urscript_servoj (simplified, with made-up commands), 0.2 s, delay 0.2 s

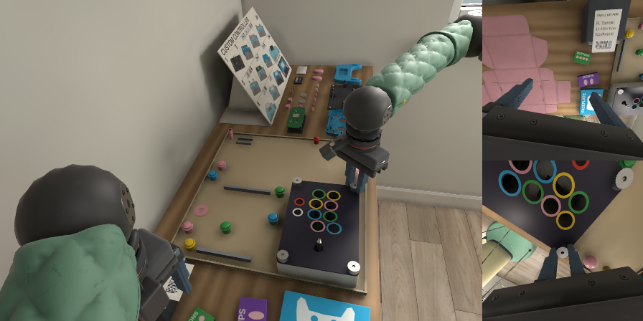R joints 85 45 -86 123 -93 92 12, 630 -116 873, 0 0 -100, 92 -40 0, 21. L joints 106 62 -93 105 100 -98 43, 741 394 1042, 0 0 -100, 0 -100 0, 110. Torso joints 550. Base. Camera 514 460 1447, 46 -61 -65, -84 -52 -11
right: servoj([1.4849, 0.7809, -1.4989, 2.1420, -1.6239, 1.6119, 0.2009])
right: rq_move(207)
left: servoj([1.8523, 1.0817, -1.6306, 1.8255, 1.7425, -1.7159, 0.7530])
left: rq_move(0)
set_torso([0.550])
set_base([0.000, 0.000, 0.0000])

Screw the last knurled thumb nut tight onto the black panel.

right: servoj([1.4785, 0.7797, -1.4919, 2.1416, -1.6244, 1.6172, 1.0815])
right: rq_move(255)
left: servoj([1.8536, 1.0814, -1.6298, 1.8251, 1.7430, -1.7166, 0.7529])
set_base([0.000, 0.000, -0.0001])
